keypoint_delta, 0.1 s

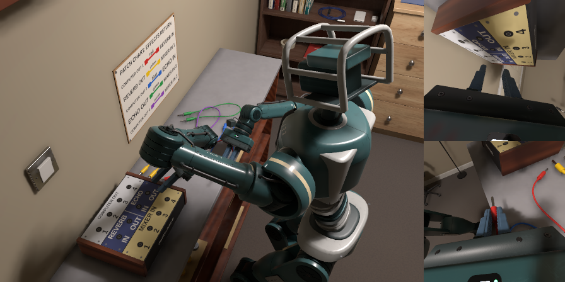R 41 1014 942, -46 56 -69, -83 0 56, 13. L -173 928 779, -71 57 -42, 51 0 -86, 35. Base. Camera 1078, 0 69 72, 100 1 0

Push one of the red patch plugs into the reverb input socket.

R500500500489501506510501493 L511512537470500538494500548 B500500500
